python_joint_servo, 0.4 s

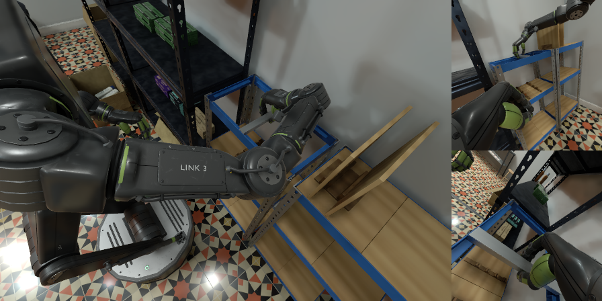R joints 64 29 -60 54 105 -71 -79, 592 -143 301, 9 15 -98, 2 99 15, 19, tips 14 21 125, 23 54 126, 7 55 125, -10 43 56, -22 42 51. L joints -44 39 -26 135 9 -16 28, 195 62 224, 12 -57 -81, -89 30 -34, 0, tips 14 -42 123, 22 -51 126, 4 -49 125, -12 -51 122, -28 -53 110. Torso joints 465. Base. Camera 139 -453 828, 37 42 -83, 80 -60 5
right.servo_j([1.124, 0.500, -1.055, 0.938, 1.838, -1.237, -1.373])
right.gripper.move(0.019)
right.move_thumb(0.014, 0.021, 0.125)
right.move_index(0.023, 0.054, 0.126)
right.move_middle(0.007, 0.055, 0.125)
right.move_ring(-0.010, 0.043, 0.056)
right.move_little(-0.022, 0.042, 0.051)
left.servo_j([-0.769, 0.677, -0.450, 2.359, 0.160, -0.278, 0.492])
left.gripper.move(0.000)
left.move_thumb(0.014, -0.042, 0.123)
left.move_index(0.022, -0.051, 0.126)
left.move_middle(0.004, -0.049, 0.125)
left.move_ring(-0.012, -0.051, 0.122)
left.move_little(-0.028, -0.053, 0.110)
torso.move(0.465)
base.move(0.000, 0.000, 0.000)

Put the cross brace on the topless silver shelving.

right.servo_j([1.133, 0.508, -1.096, 0.940, 1.872, -1.217, -1.382])
right.gripper.move(0.004)
right.move_thumb(0.018, 0.044, 0.119)
right.move_index(0.021, 0.042, 0.121)
right.move_middle(0.006, 0.047, 0.122)
left.servo_j([-0.770, 0.677, -0.449, 2.361, 0.159, -0.279, 0.492])
left.move_thumb(0.014, -0.044, 0.122)
left.move_index(0.022, -0.049, 0.125)
